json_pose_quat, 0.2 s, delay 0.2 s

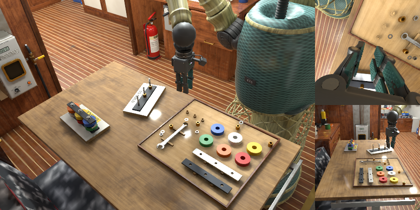R 521 -94 976, 0 -1 -100, 94 33 0, 24. Camera 1128 587 1653, -43 -63 -64, -78 62 -9
{"arm": {"position": [0.521, -0.094, 0.976], "rotation": [0.005, 0.577, 0.816, -0.005], "gripper": 0.024}}

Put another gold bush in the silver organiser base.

{"arm": {"position": [0.498, 0.025, 0.975], "rotation": [0.002, 0.523, 0.852, 0.000]}}
